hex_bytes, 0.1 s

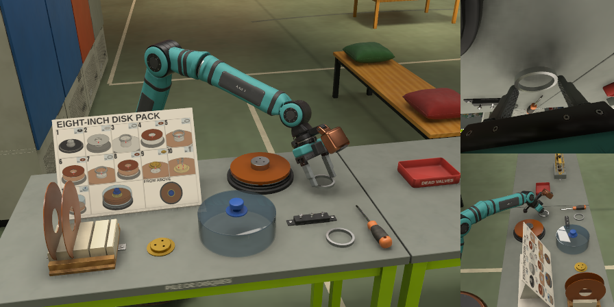R 269 778 1282, 36 81 -46, 79 0 61, 74. Base. Camera 814, -2 47 88, 100 3 0

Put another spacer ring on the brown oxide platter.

87B7786FD7DC80E7C46A5800800800
